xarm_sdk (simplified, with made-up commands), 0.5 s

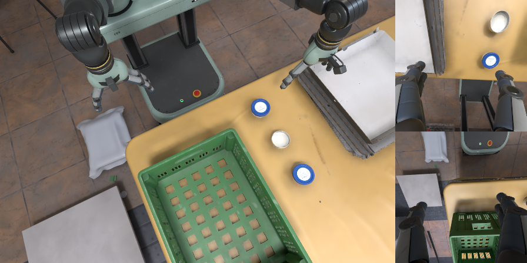R 495 -258 251, 0 0 -100, 0 100 0, 126, tips 0 -75 146, 12 74 147, -12 74 147. L 636 248 177, 0 0 -100, 0 -100 0, 126, tips 0 75 145, 12 -74 147, -12 -74 147. Camera 892 -188 857, -33 10 -94, 44 90 -6
right.set_servo_cartesian([495.1, -258.4, 250.7, -180.0, 0.0, 180.0])
right.set_gripper_position(850)
right.move_thumb(0.0, -74.9, 145.6)
right.move_index(11.5, 73.6, 146.7)
right.move_middle(-11.5, 73.6, 146.7)
left.set_servo_cartesian([636.4, 247.5, 177.1, -180.0, 0.0, 0.0])
left.set_gripper_position(850)
left.move_thumb(0.0, 75.2, 145.4)
left.move_index(11.5, -74.1, 146.5)
left.move_middle(-11.5, -74.1, 146.5)

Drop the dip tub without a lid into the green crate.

right.set_servo_cartesian([495.4, -258.4, 240.5, -180.0, 0.0, 180.0])
left.set_servo_cartesian([636.5, 247.5, 166.1, -180.0, 0.0, 0.0])
